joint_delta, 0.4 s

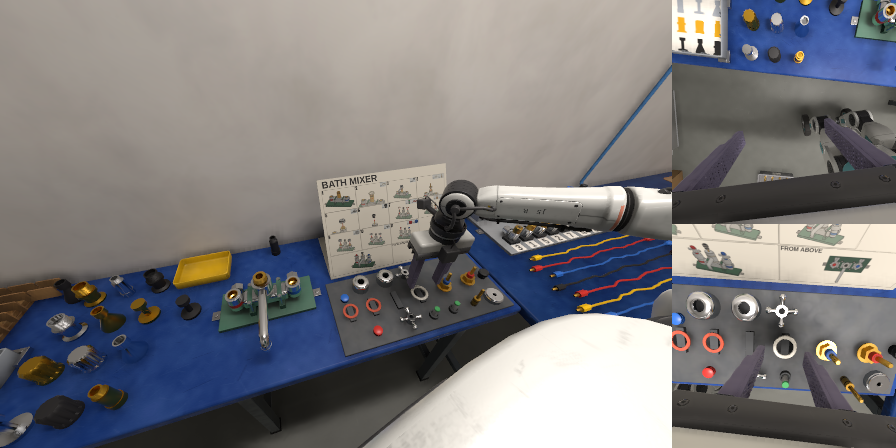R joints 62 89 -78 117 -98 75 -132, 340 -426 77, 0 1 -100, -33 -94 -1, 62. L joints 110 81 -81 122 -70 112 -134, 319 360 312, 0 0 -100, 0 -100 0, 128. Torso joints 378. Base. Head -30 40. Camera 143 -42 577, 66 -38 -64, -50 -87 0

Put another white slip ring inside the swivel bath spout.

R488497492495488483503500 E501500
